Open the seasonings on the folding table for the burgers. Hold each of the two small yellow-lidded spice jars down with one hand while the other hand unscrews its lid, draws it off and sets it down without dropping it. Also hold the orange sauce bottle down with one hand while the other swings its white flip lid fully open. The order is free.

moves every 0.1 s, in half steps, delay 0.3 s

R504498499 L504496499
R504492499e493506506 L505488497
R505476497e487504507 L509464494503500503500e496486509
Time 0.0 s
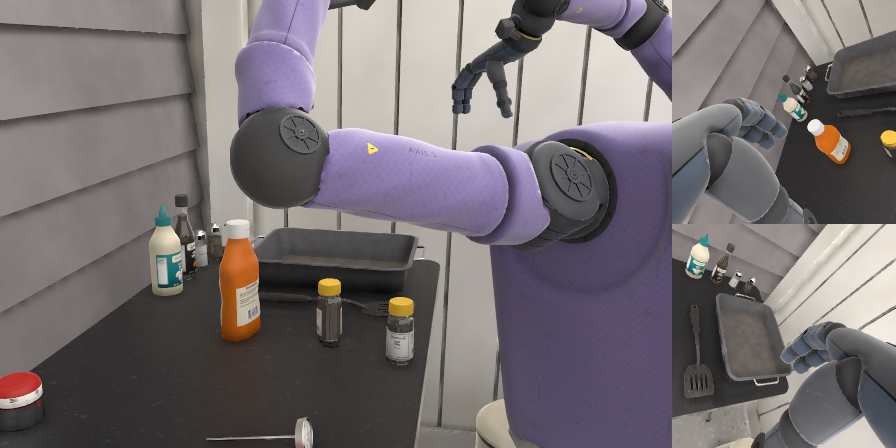C515 R565525524501600500444500583082t517489604i526592607m507592607e638489550 L488516468500600500556500417083t517511604i526408607m507408607e492524395

R505462497e489496505 L508446492505500505500e489484521
R504462499e491490504 L504462499500500500500e484490533
R502474501e491496504 L500484506495500497500e481502544
R501490502e491508506 L496502509e480520549
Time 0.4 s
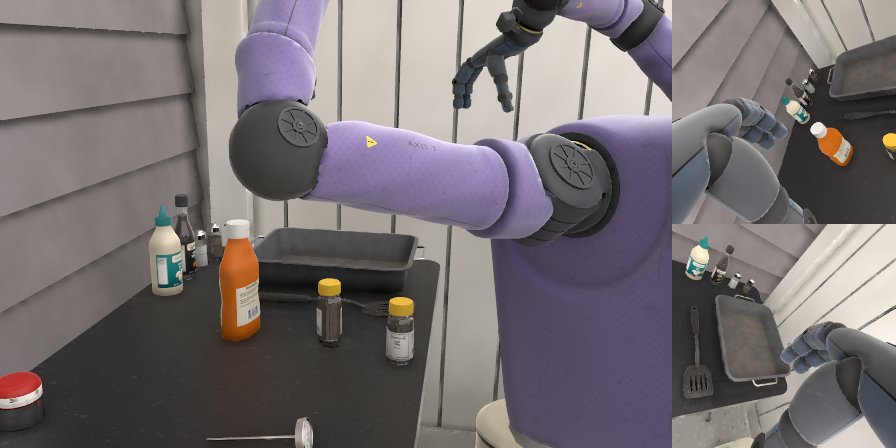C515 R565520523501600500444500583082t517489604i526592607m507592607e637488551 L488509467499600502556503417083t517511604i526408607m507408607e491521397

R501500504 L496508507e483522538
hold
hold
hold
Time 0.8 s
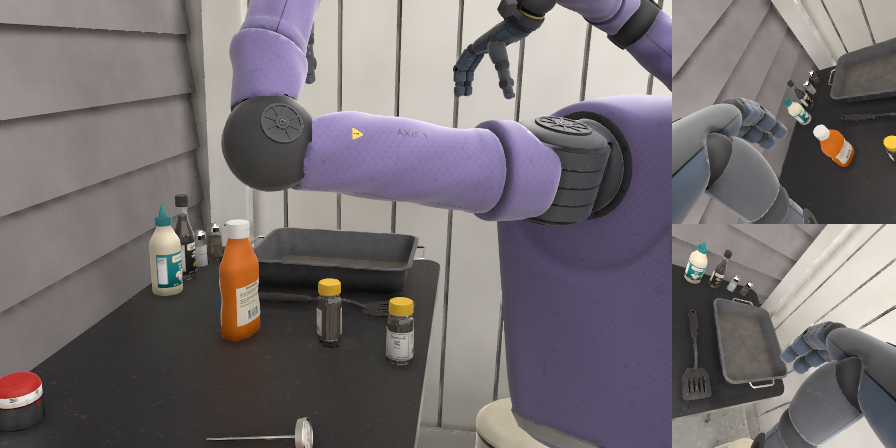C515 R565517524501600500444501583082t517489604i526592607m507592607e635488552 L487508469501600500556500417083t517511604i526408607m507408607e488523404

hold
Re512480491
R502496499e525458479
Re532450471
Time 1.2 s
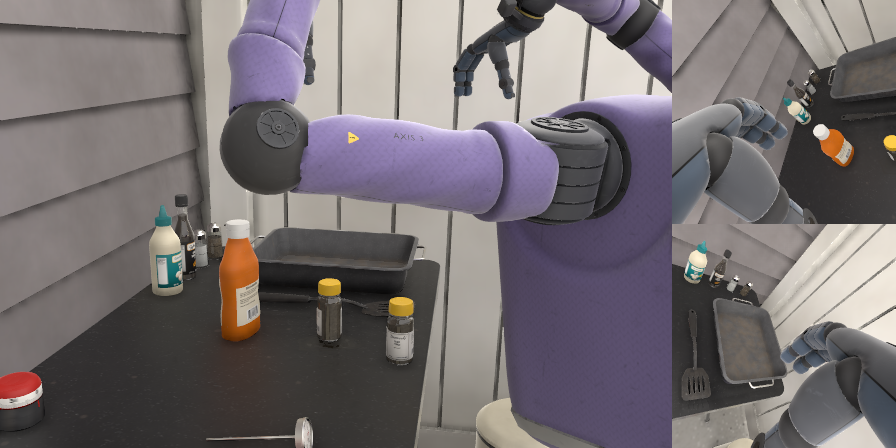C515 R565517524501600500444500583082t517489604i526592607m507592607e636488552 L488508468500600501556500417083t517511604i526408607m507408607e488523404

Re529452468
Re528454464
Re527456460
Re524460457
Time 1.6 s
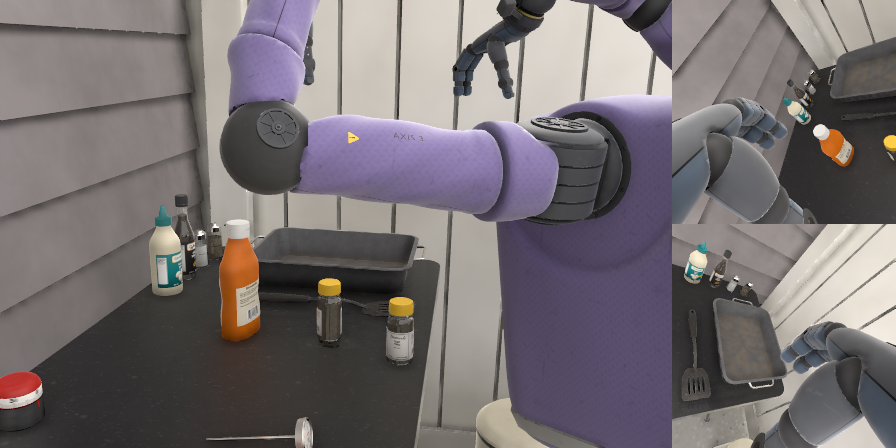C515 R565517524501600500444500583082t517489604i526592607m507592607e642478546 L488508468500600501556500417083t517511604i526408607m507408607e488523404

Re521462455
R503496497e518464452
Re515466448
R501502498498496501500t500510501i500489500m500489500e509482471 L504500501500504500500t500490501i500511500m500511500
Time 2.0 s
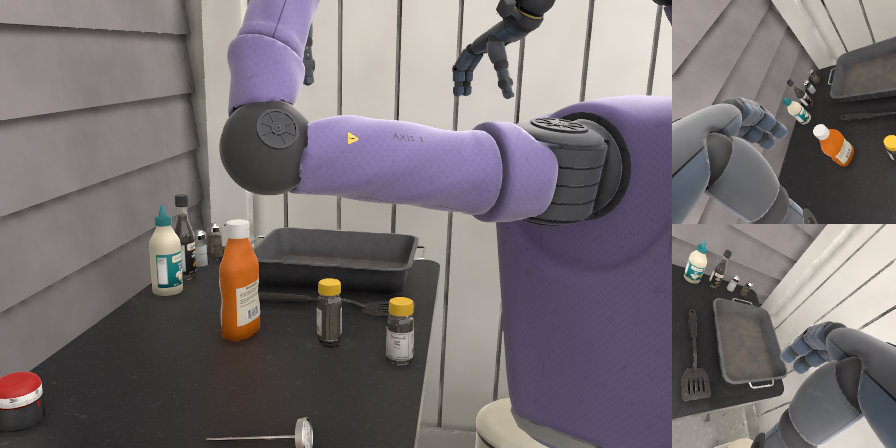C515 R565517524501600500444501583082t517489604i526592607m507592607e648468536 L488508468500600501556500417083t517511604i526408607m507408607e488523404

R497512495489488499500t500508502i500494501m500497500e497510519 L509508504500516500500t500489501i500512500m500512500e504500484
R491530490477476498500t500501501i500497500m500497500e487538561 L514520507500532500500t500492501i500511500m500511500e509506471
R483548482460464498500t500504500i500496500m500496500e483558583 L521530509500552500500t500495500i500504500m500504500e508514467
R477562475450458499500i500496500m500496500 L526540512500568500500t500496501i500502500
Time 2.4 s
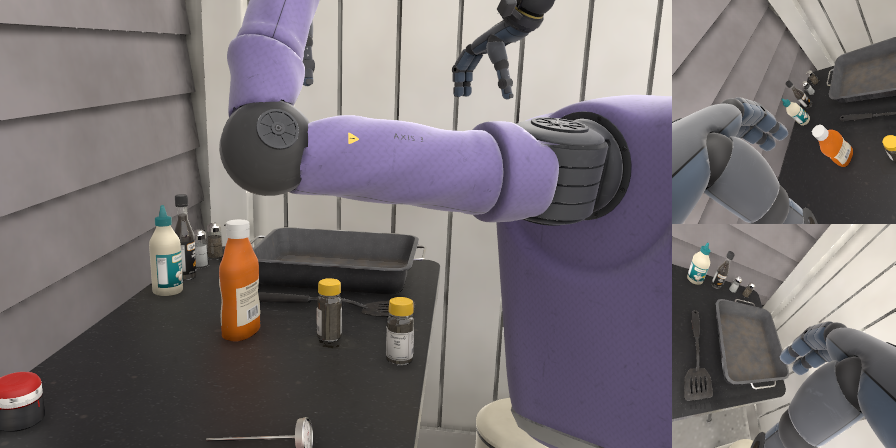C515 R564518523502600496441504581074t517496606i526585607m507585607e650465532 L488509469501600500551500414073t517504606i526416607m507416607e488523403

R473570470443456505500t500504500 L528544513500576500500t500487501i500507500m500503500
R475574467437458512500t500502500i500498500m500499500 L531546515500576500500t500496500i500503500m500501500
R477578467435464519500t500518501i500486500m500493500 L531546515502578499500t500491500i500507500m500504500
R477580467434476526500t500506501i500496500m500498500 L531546515500578500500t500506499i500498500m500498500
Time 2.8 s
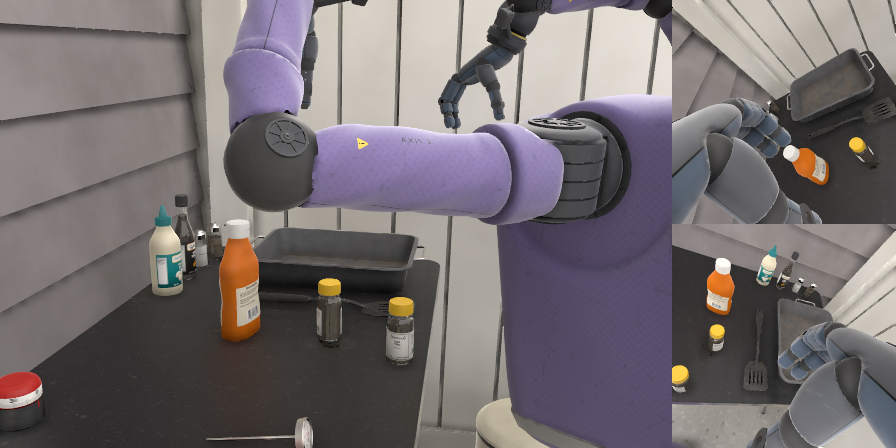C515 R559531517508592463420528553068t517499606i526583607m507583607e645481550 L493518471500600500506500400061t517497606i526421607m507421607e490527397

R476584465434488532500t501517500i500488499m500494500e495652559 L530546513500578500500
R477594469435500538500t500491499i500504500m500504500e507648544 L531546515500578500500
R478602473443516542500 L531546515500578500500
R482596480454528537500i500506500m500506500 L530542513500570500500t500501500
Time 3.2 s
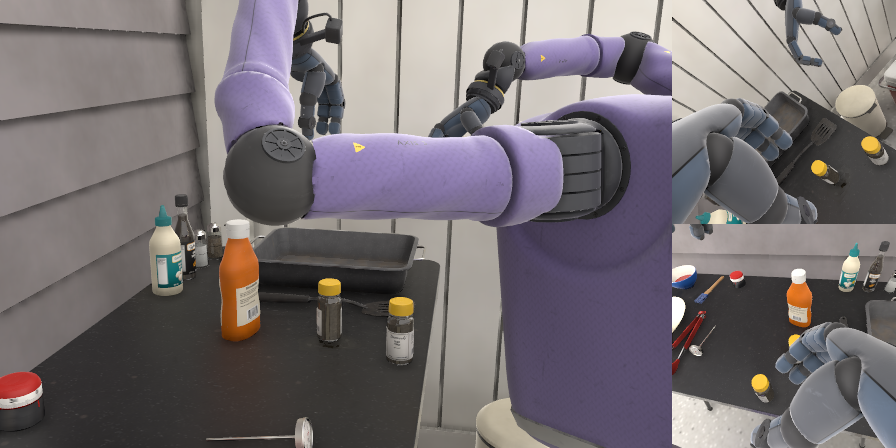C515 R553548508504565424407530520052t517509607i526577607m507577607e642512567 L499529475500600500449500414058t517495606i526422607m507422607e489530399

R488576485470528527500 L523530508500552500500
R492556486482524517500 L516520506501540502500e493508529
R495548489488524516500 L514518505501536502500
R496552493488526516500e461502485 L516520504500534500500
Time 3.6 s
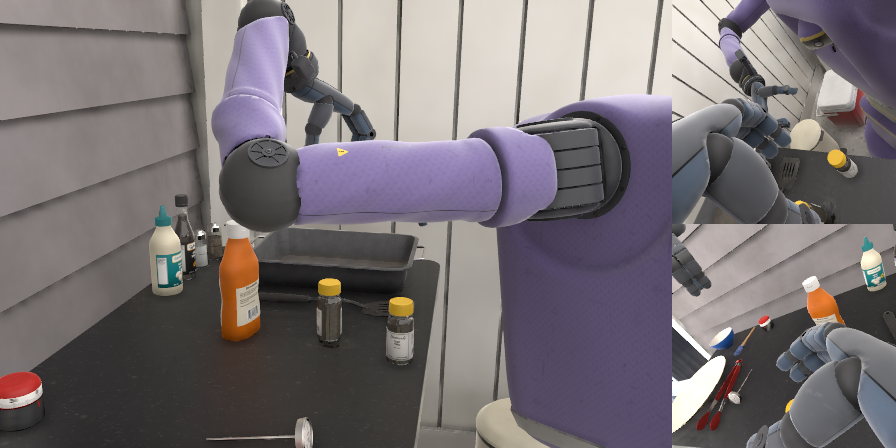C515 R547568503478532408405513528065t517500606i526581607m507581607e643534570 L504538478501600500413500450062t517499606i526421607m507421607e486534408

R495566495491536513500e460542482 L519526509500542500500
R495584495495546512500e464574481 L524532512500554500500
R497594497502552508500e473604474 L526536512500562500500
R501602496507556502500e474614463 L528542511500570500500e498516563
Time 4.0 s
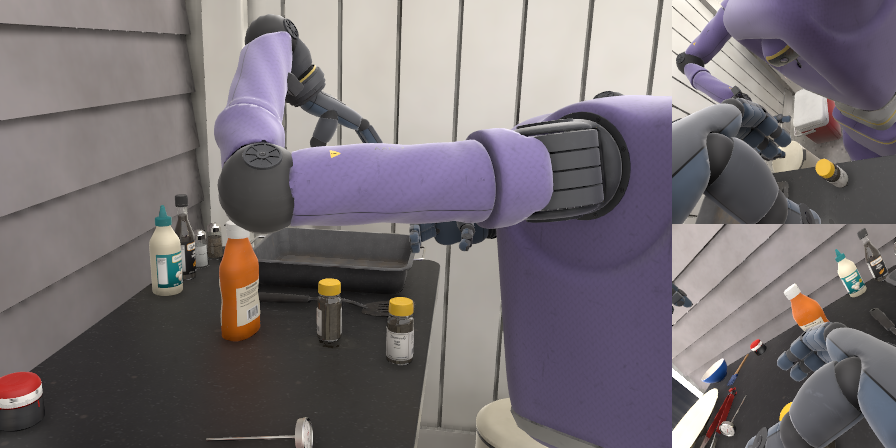C515 R545581502455521413412507547066t517500606i526581607m507581607e634534567 L507544479500600500402500478062t517499606i526421607m507421607e485536414

R503588497510552499500 L530544513500576500500e499498560
R505562495510538497500 L530546513500578500500e500482556
R503534497506522498500 L531546515500578500500e502476555
L531546515500578500500e505472557
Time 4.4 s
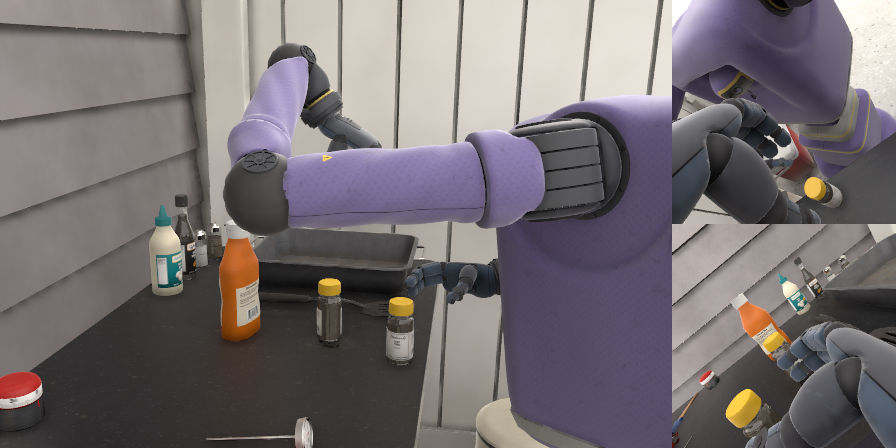C515 R544602502425522438437502577066t517500606i526581607m507581607e628555560 L513553482500600500405500530062t517499606i526421607m507421607e485538427

R502500499 L531546515502578499500e508468556
L530546513502578499500e511466557
L530546513502578499500e516462562
L529546515500576500500e518460559
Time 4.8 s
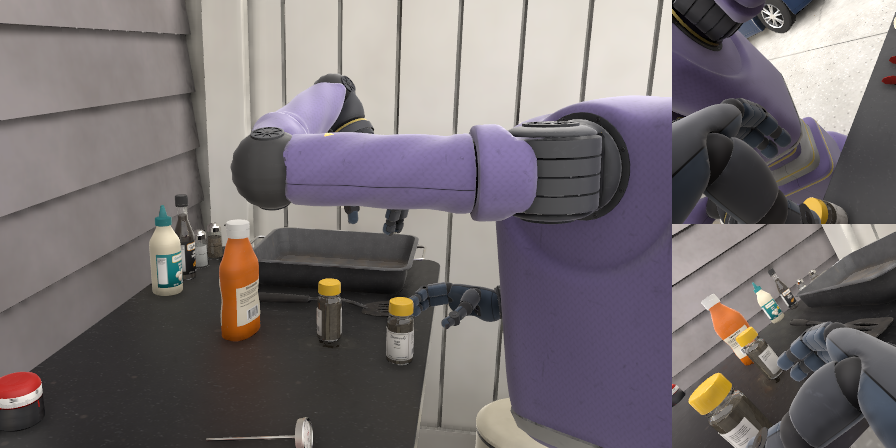C515 R544607502419525446444501583066t517500606i526581607m507581607e627560556 L519564486501600500438500579062t517499606i526421607m507421607e485532438

L528544513500576500500e525456564
L528544513500574500500e525458557
L526536512502566499500e528462553
L519528508502550499500e523478539
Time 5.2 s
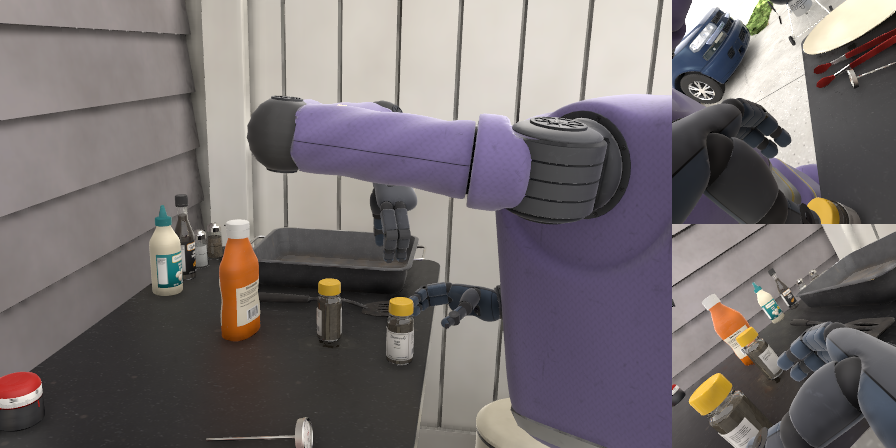C515 R544607502420525446444501583066t517500606i526581607m507581607e627560556 L525575489500600499493501600062t517499606i526421607m507421607e489523452

R502498499 L511516503500532500500e512494524
L506506500500514500500e505502511
hold
L502496499500500500500
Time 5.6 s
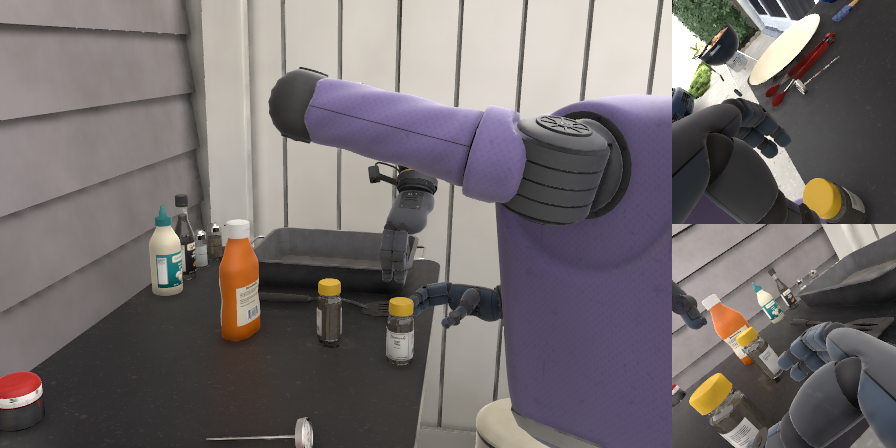C515 R544607502420524446444501583066t517500606i526581607m507581607e627561557 L529582491500600500532500595062t517499606i526421607m507421607e494518460

hold
L502498499
hold
hold
R501496498 L503496497
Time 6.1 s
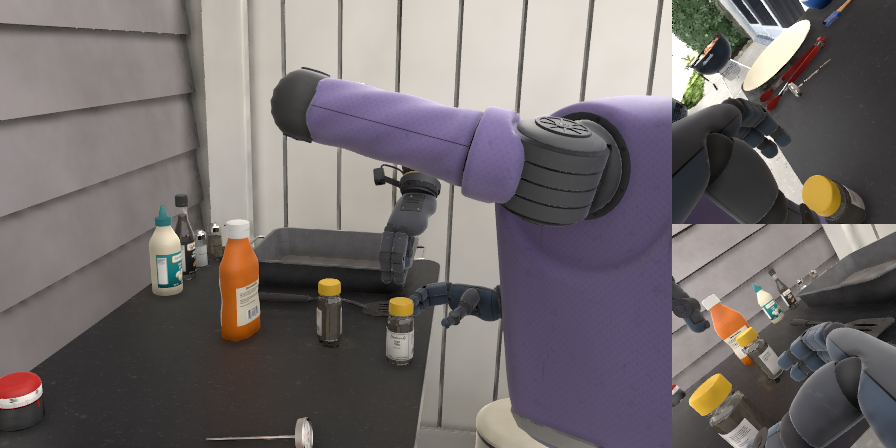C515 R544607502420524446444501583066t517500606i526581607m507581607e627560557 L529582491501600500533500594062t517499606i526421607m507421607e494518460

hold
L504496499
R502496499
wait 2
R497500495 L501504498
R489502490 L503514497
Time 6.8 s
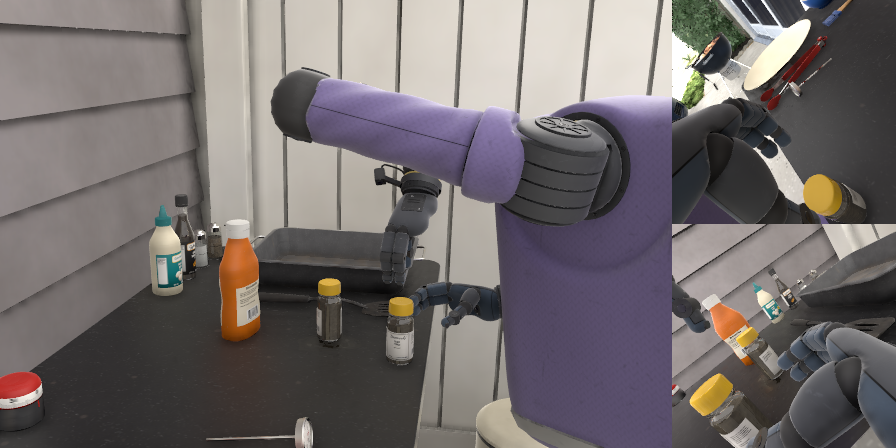C515 R544606502420524446444501583066t517500606i526581607m507581607e627560557 L529582491501600500533500594062t517499606i526421607m507421607e494518461

R478506481 L503530497
R468508473t500502500i500497500m500497500 L505542497t500496500i500503500m500503500
R461510469t500503500i500496500m500496500e477524467 L504544499t500495500i500505500m500505500
R461512469e487536466 L504540499t500495500
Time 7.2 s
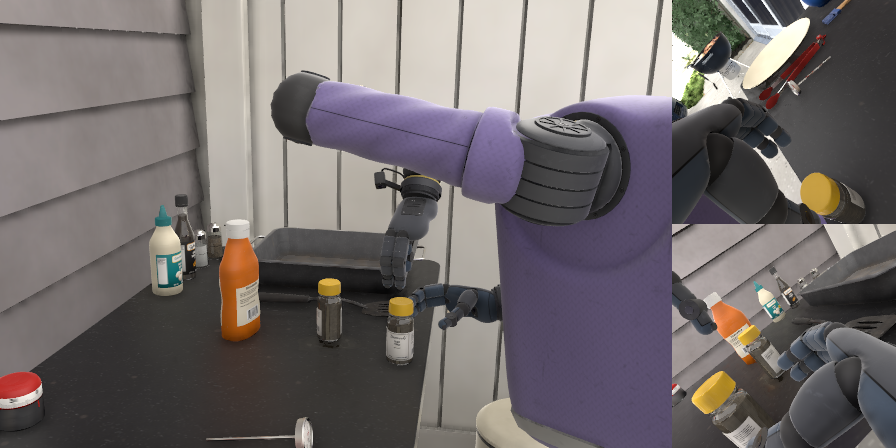C515 R541608500420524446444501583066t517500606i526581607m507581607e625562554 L529586491501600499533500594062t517499606i526421607m507421607e494520461

R469510475t500503500i500496500m500496500e492534471 L504532499t500495500i500505500m500505500
R481506482t500503500i500496500m500496500e497526480 L501524498t500495500i500505500m500505500
R491502490i500495500m500495500e503518489 L501514498i500505500m500505500
Rt500503500i500495500m500495500e507514496 Lt500496500i500505500m500505500
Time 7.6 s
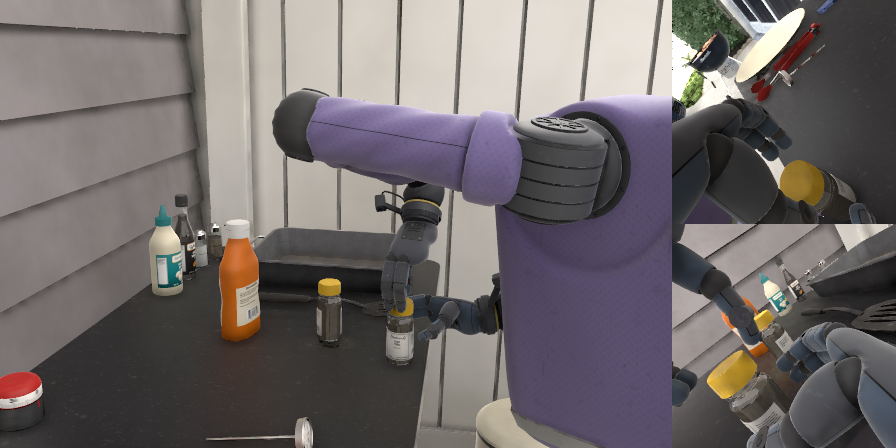C515 R532610493420524446444501583059t517503606i526577607m507577607e621568547 L530595491501600499533500594052t517494606i526426607m507426607e494525463

Ri500495500m500495500 Lt500496500i500505500m500505500
Rt500503500i500495500m500495500 Lt500496500i500505500m500505500
Rt500503500i500495500m500495500 Lt500496500i500506500m500506500
Ri500494500m500494500 Lt500496500i500506500m500506500
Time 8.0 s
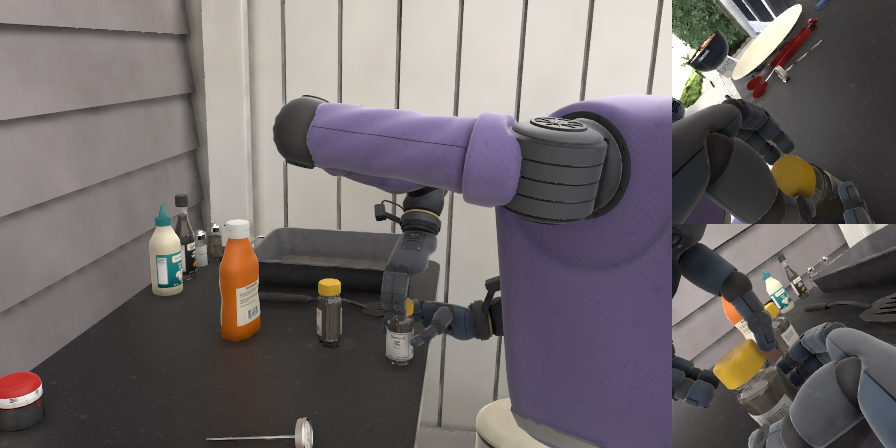C515 R531611492420524446444501583050t517506606i526572607m507572607e622571546 L530598491501600500533500594042t517489606i526432607m507432607e494527463

Rt500503500i500494500m500494500 Lt500496500i500506500m500506500
Rt500503500i500494500m500494500 Lt500501500i500506500m500501500
Rt500504500i500497500m500494500 Lt501489499i500507498m500504499
Ri500496499m500498499 Lt502474494i500516494m500508497
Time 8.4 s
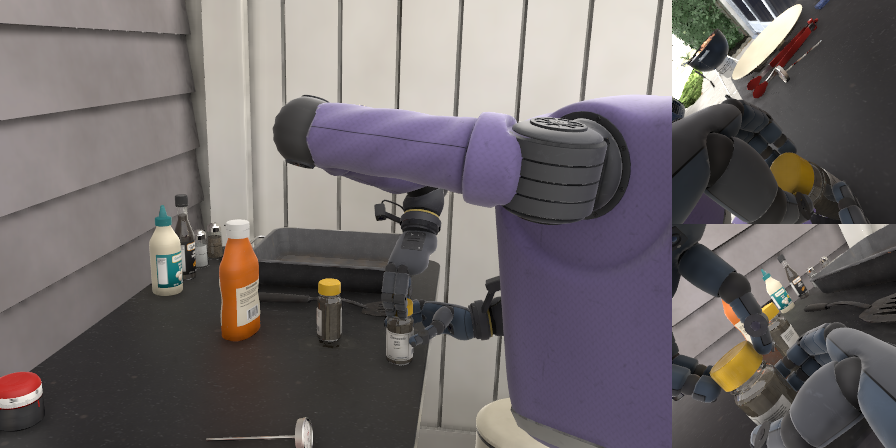C515 R531611492420524446444501583041t517508606i526565607m507565607e622571546 L530597491501600500533500594034t517487606i526437607m507437607e494527463

Rt501519497i500487495m500493497 Lt504461486i500524489m500513495
Rt502533492i500479491m500488496 Li500524489m500513495
Rt503538488i500475489m500486495 Lt504462485i500526488m500515495
Rt503537489 Lm500516495
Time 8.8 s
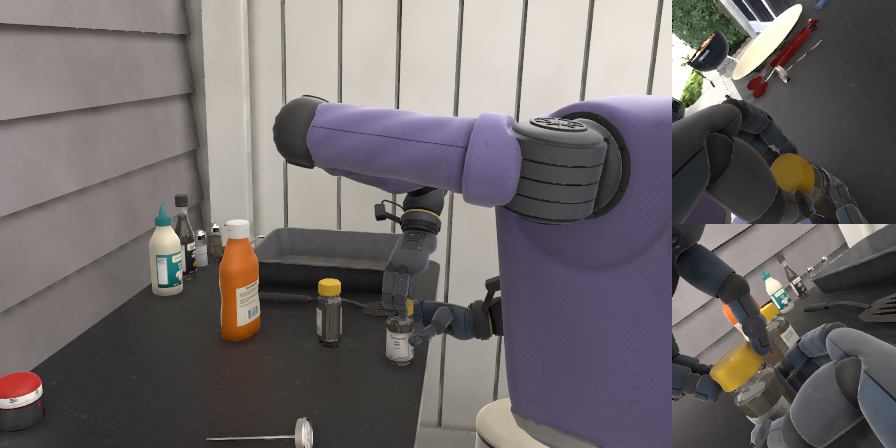C515 R531611492420524446444501583038t517509606i526563607m507563607e622571546 L530598491501600500533500594030t517485606i526439607m507439607e494527463

Rt503539487i500473488m500483495 L502498499
hold
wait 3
R502500499e506508498 L502498499500496500500
R502502499e512516497 L502498499500490500500
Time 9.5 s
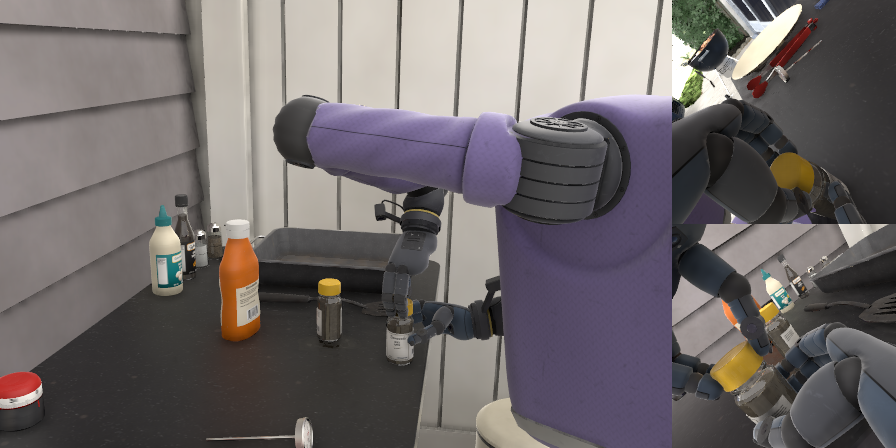C515 R531611492420524446444501583035t517511606i526562607m507562607e622571546 L530598491501600500533500594029t517484606i526439607m507439607e494527463

R502504499e512518497 L504498499500470500500
R502504499502502499500e512516497 L504498499501450502500e493502487
R502504501e512516497 L503498497501430502500
Re512516497 L503498497502416499500
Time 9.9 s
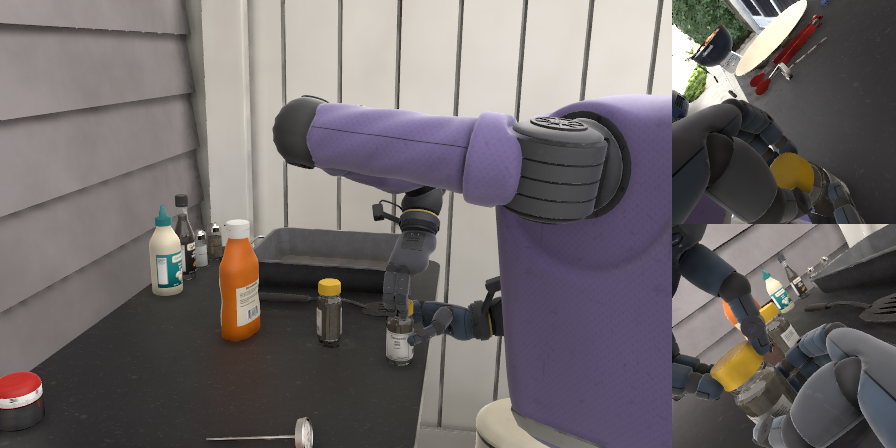C515 R531611492420524445444501583035t517512606i526562607m507562607e623573546 L530598491501600500522500597030t516484606i526439607m507439607e494527463

L504498499502410499500
L504498499500410500500e479510452
L504498499500410500500
L504498499502410499500e479504437
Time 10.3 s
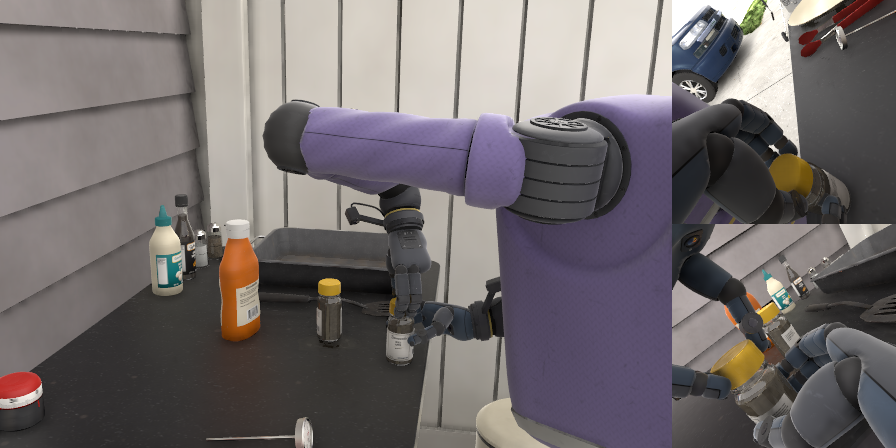C515 R531611492420524446444500583035t517512606i526562607m507562607e625576545 L530597491500600500464500593030t516485606i526440607m507439607e490529455

L504498499502410499500
L504498499500412500500
L504498499500412500500e490502430
L504498501500412500500
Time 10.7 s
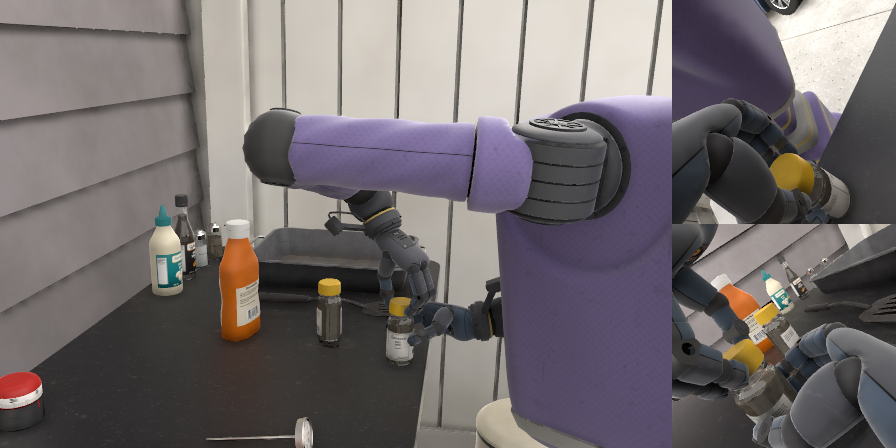C515 R531611492419524446444500583035t517511606i526562607m507562607e625576545 L531597491500600501413500549029t516485606i526440607m507440607e486530441

L504498501500412500500
L504498501500412500500e500498430
L504498501500420500500
L504498499501428502500
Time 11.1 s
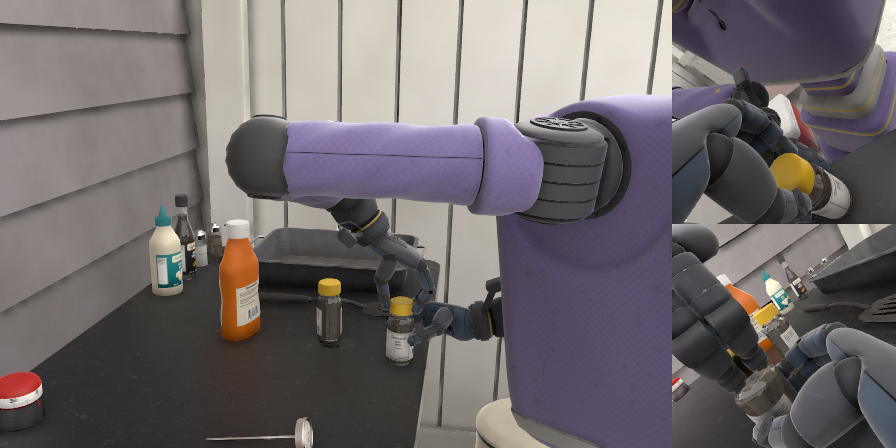C515 R531611492419524446445500583035t517511606i526562607m507562607e626576545 L531597491500600500401500484029t516485606i526440607m507440607e484530425

L504498499501434502500
L504498501500438500500
L504498501500450500500t503477495i500515495m500508498e502512477
L504498499500470500500t500498500i500501500m500501500
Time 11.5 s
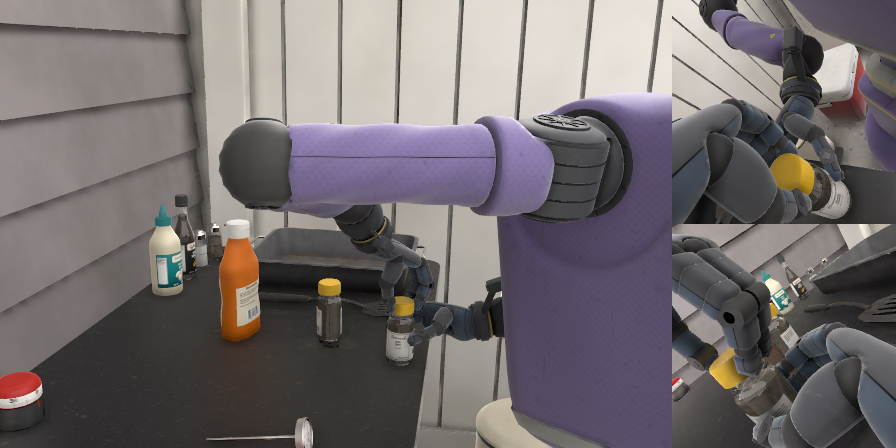C515 R531611492419524446445500583035t517511606i526562607m507562607e626576545 L531597491499600500425500433029t516485606i526440607m507440607e485529413

L502498499500488500500t500502500i500498500m500498500
Lt500503500i500496500m500496500
R502504499 L502500499499510502500t501507499i500491499m500491499
L501500498499532502500t502514499i500485500m500482499
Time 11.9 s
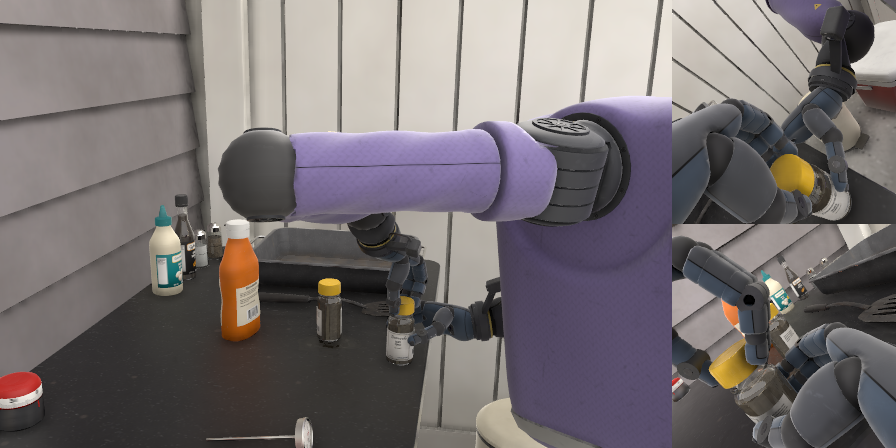C515 R531611492419524446445500583035t517511606i526562607m507562607e625576546 L531597492500600501445501417033t515488606i526439607m507439607e486531409

L500498500501550502500t502512499m500486500
L502496499500560500500t501505500i500492500m500492500e496516530
L502498499500564500500t500499500e497534534
L501500498500574500500t500497501
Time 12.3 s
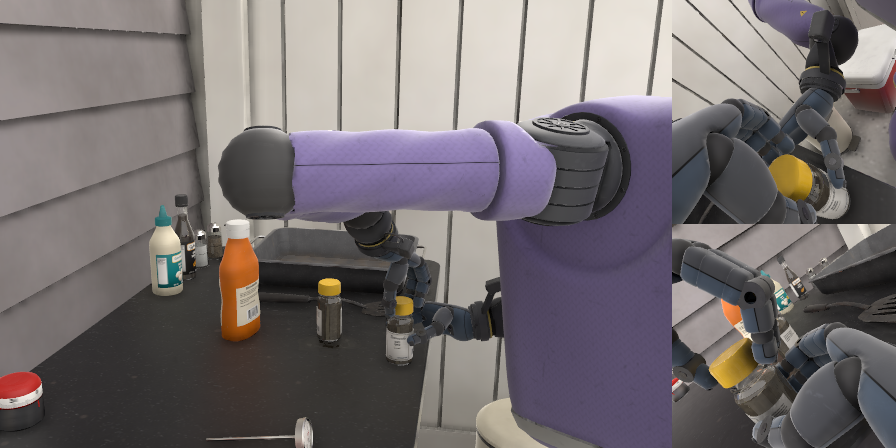C515 R531611492419524446445500583035t518511606i526562607m507562607e625576545 L531597491499600500428500430058t517499605i526425607m507425607e485531412

L501498498500590500500
L502496499501600502500
L504498499500604500500t500499500
L501498498500606500500
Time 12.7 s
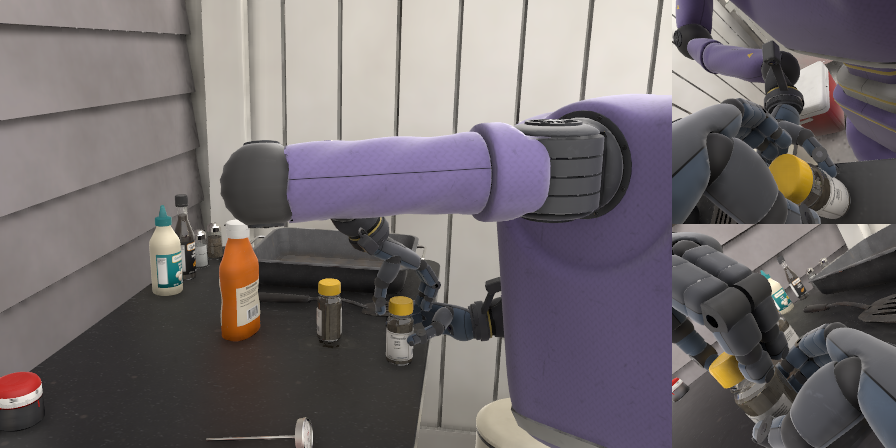C515 R531611492419524446445500583035t518511606i526562607m507562607e626576545 L531597491500600500402500481059t517498606i526423607m507423607e485536422

L501498498500606500500e513498590
L501498498501604502500
L500496500501604502500e523486581
L500496500498604501500t500495500i500505500m500505500
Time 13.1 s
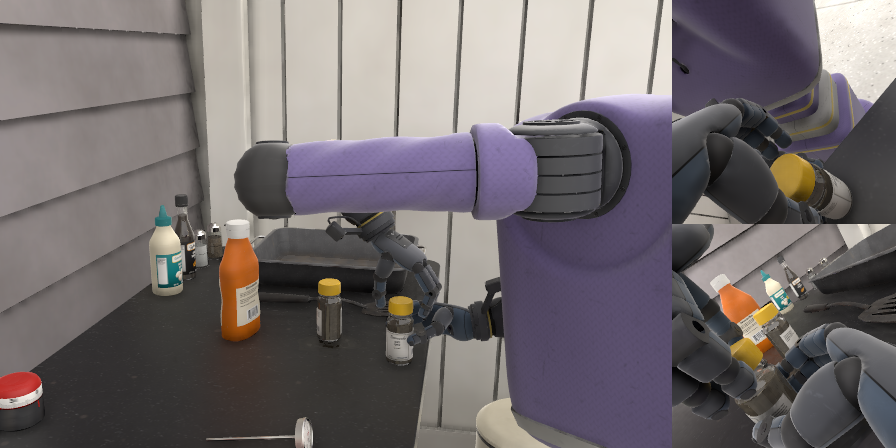C515 R531611492419524446445500583035t518511606i526562607m507562607e625576545 L531597491501600501418501557058t517497606i526423607m507423607e486537441

L499496498498604501500e525488562
L501498498500598500500i500505500m500505500
L502496499500584500500t500496500i500505500m500505500e519472541
L502498499500562500500t500496500i500505500m500505500
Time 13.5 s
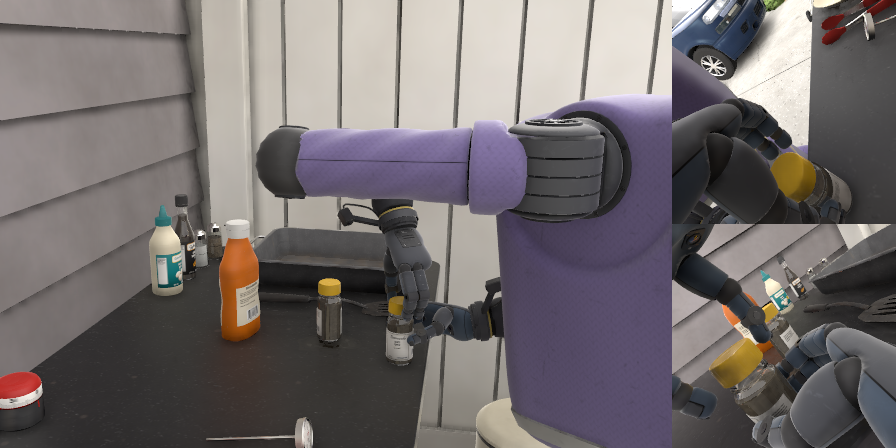C515 R531611492419524446445500583035t518511606i526562607m507562607e625576545 L530597491501600500484500599052t517494606i526426607m507426607e491535457

L500498500500536500500t500496500i500505500m500505500e508482514
L499498498500514500500t500496500i500505500m500505500
Lt500496500i500505500m500505500
Lt500496500i500505500m500505500
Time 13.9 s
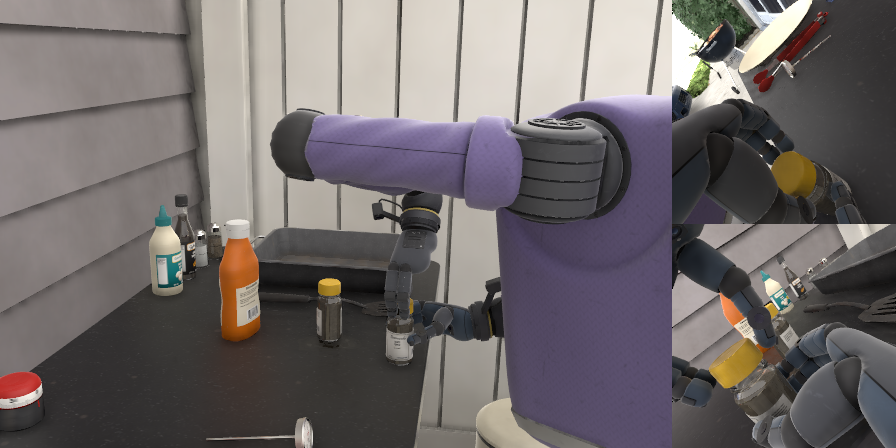C515 R531611492419524446445500583035t518511606i526562607m507562607e625576545 L530597491501600499532500595042t517489606i526432607m507432607e494530462

L502498499500500500500t500501500i500505500m500505500
Li500505500m500505500
Li500500499m500503500
Lt500485498i500508498m500504499
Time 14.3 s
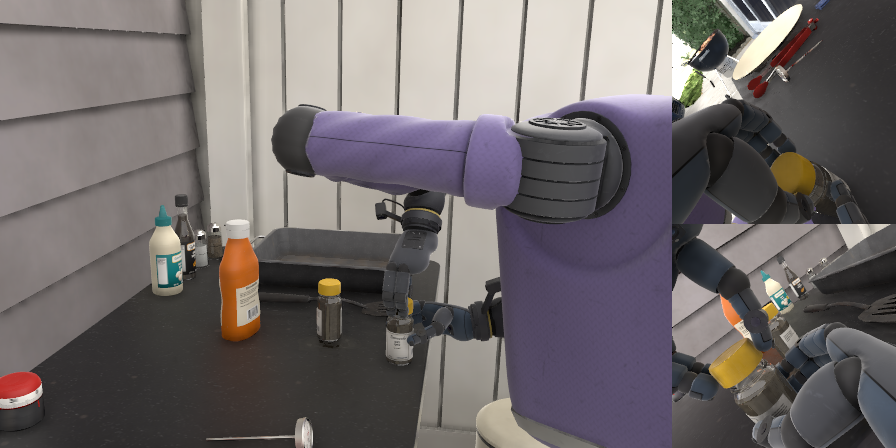C515 R531611492419524446445500583035t518511606i526562607m507562607e625576545 L530597491501600500533500594035t517488606i526437607m507437607e494530463

Lt502471493i500517493m500509497
Lt503461486i500525488m500514495
Lt503463487m500514495
Lt503463486i500527488m500516495
Lt504463486
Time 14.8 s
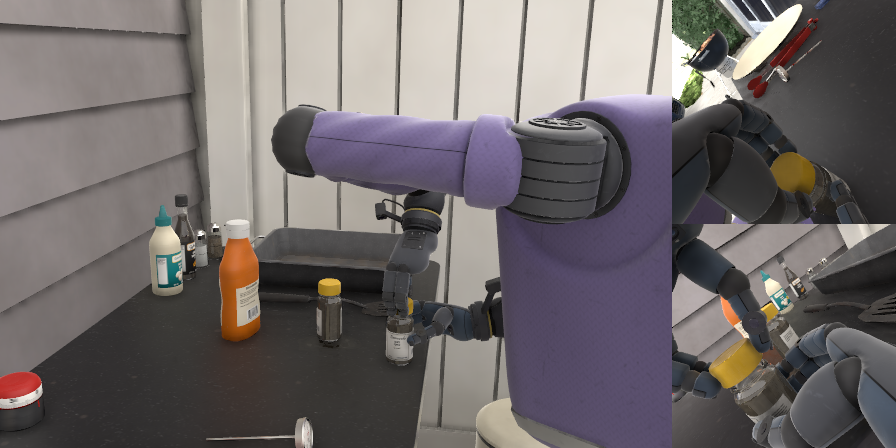C515 R531611492419524446445500583035t518511606i526562607m507562607e625576545 L530597491501600500533500594031t517485605i526439606m507439606e494530463

Rt501538487
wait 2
L504498499501488502500
L503498497501470502500
L503498497500448500500
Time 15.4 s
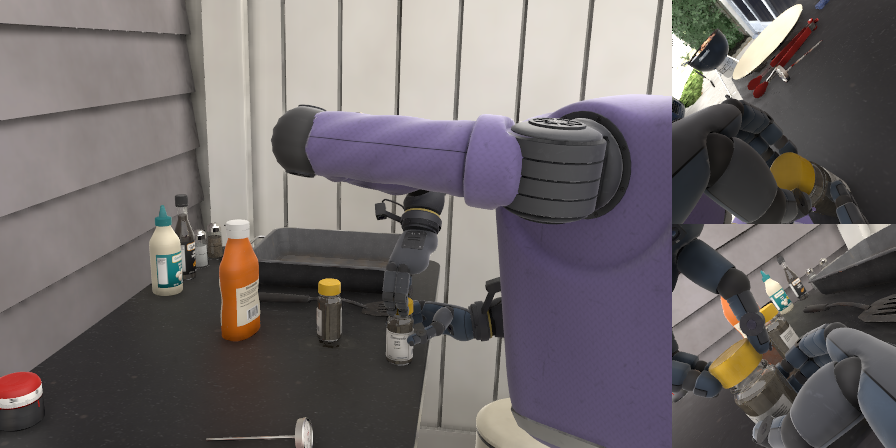C515 R531611492419524446445500583035t517511606i526562607m507562607e625576545 L530597491501600500533500594030t517485606i526439607m507439607e494530463

L504498499500430500500
L504498499500418500500e483506465
L503498497502412499500
L504498499502412499500
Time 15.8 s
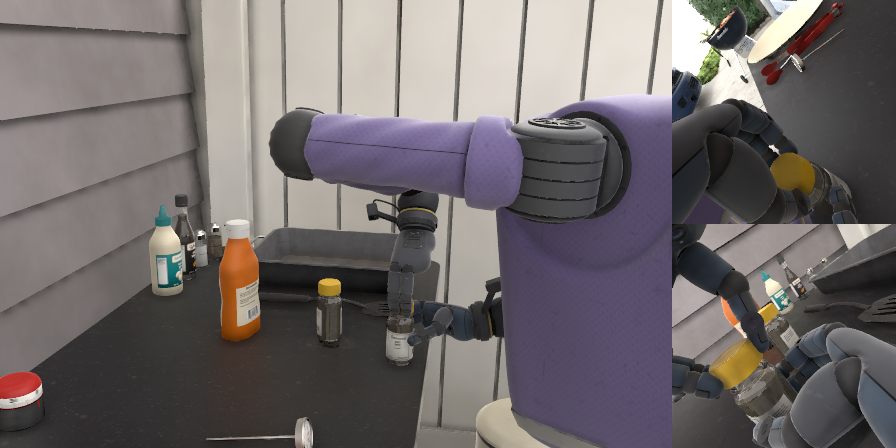C515 R531611492419524446445500583035t517511605i526562607m507562607e625576545 L530597491500600500504500600029t516485606i526440606m507440606e492532459

L504498499500412500500e482504447
L504498499500410500500
L504498499500412500500
L504498499500412500500e486502431
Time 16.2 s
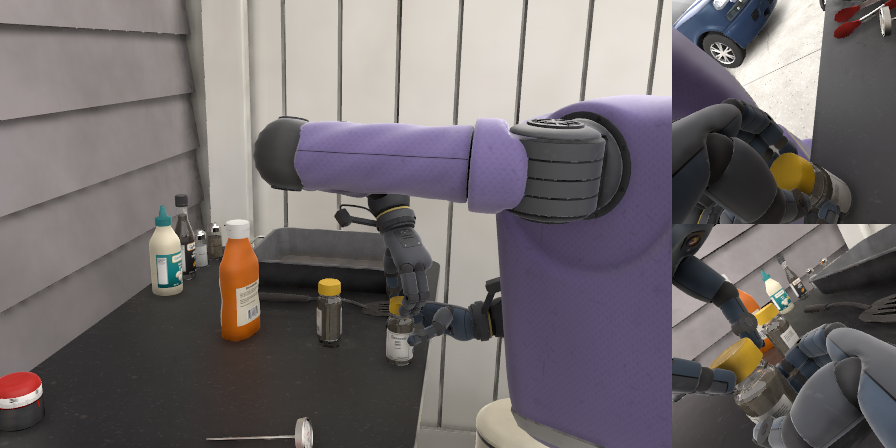C515 R531611492419524446445500583035t517511605i526562607m507562607e626576545 L531597491500600501442500581029t516485606i526440606m507440606e488532448

L504498499500412500500
L504498499500412500500
L504498501500412500500e496494429
L504498501500410500500
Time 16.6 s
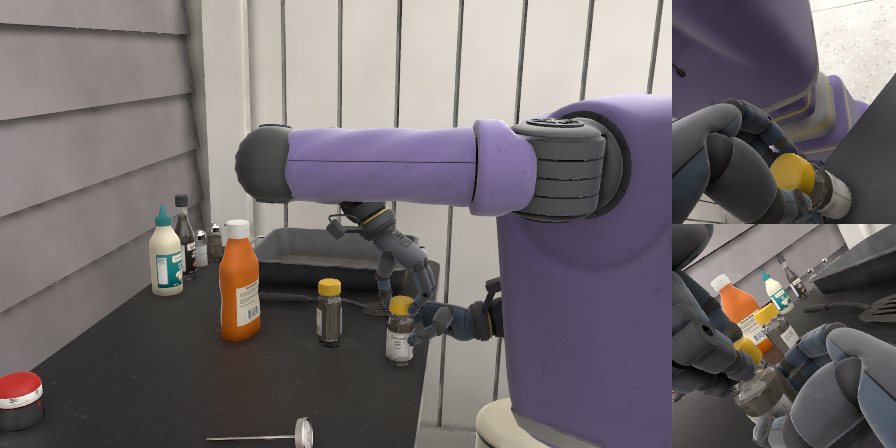C515 R531611492419524446445500583035t517511605i526562607m507562607e626576545 L531597491500600500404500526029t516485606i526440606m507440606e485533432

L504498501500412500500t506462485i500525488m500514495
L504498499502422499500
L504496499502432499500
L504492501500444500500
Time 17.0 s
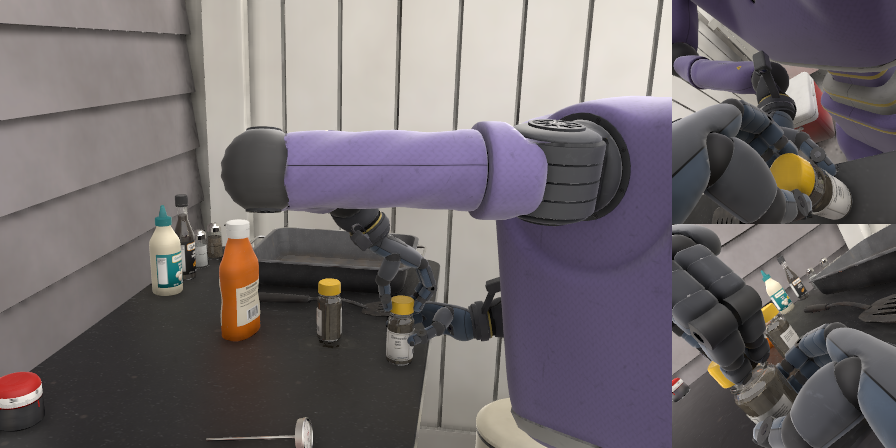C515 R531611492419524446445500583035t517511605i526562607m507562607e625576546 L531597491500600500409500460030t516485606i526440606m507440606e485532417

L504486501500456500500
L504484499500472500500e504494491
L504486499e500488500
L504490499499498502500e499496504
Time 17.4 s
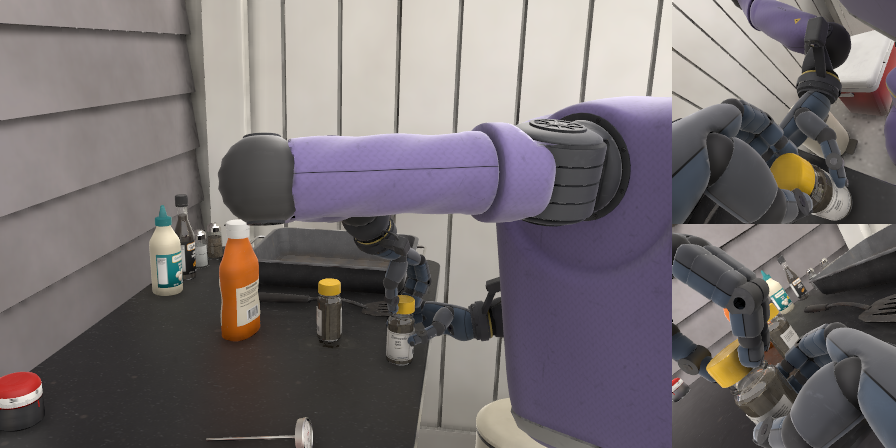C515 R531611492419524446445500583035t517511605i526562607m507562607e625576546 L531596492500600501438501421030t517485606i526440606m507440606e486532409

Le499502504
hold
hold
hold
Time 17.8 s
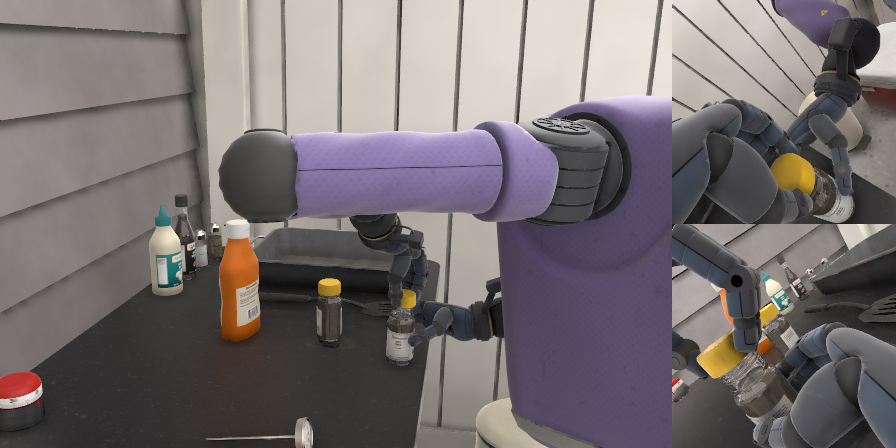C515 R531611492419524446445500583035t517511605i526562607m507562607e626576545 L531594492500600500446501416030t517485606i526440606m507440606e486531408

hold
L502488499
L500478500500498500500
L489466499500494500500
